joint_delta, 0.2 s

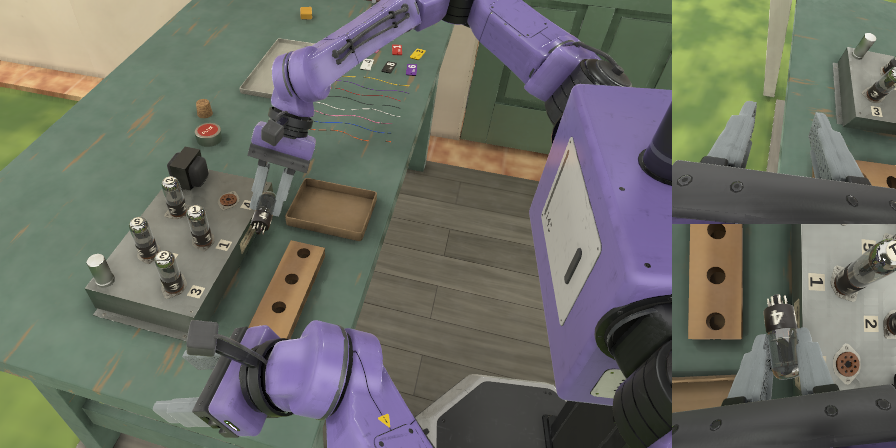R joints 114 48 66 103 -52 -59 149, 552 -110 83, 24 46 -85, 96 0 27, 27. L joints 97 78 91 130 -108 -66 -108, 554 248 152, 81 -14 -57, -17 -99 0, 54. Torso joints 615. Camera 351 507 697, 10 -69 -72, -99 -14 0

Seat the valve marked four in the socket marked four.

R518495509498478471430473 L500500500500501500500500
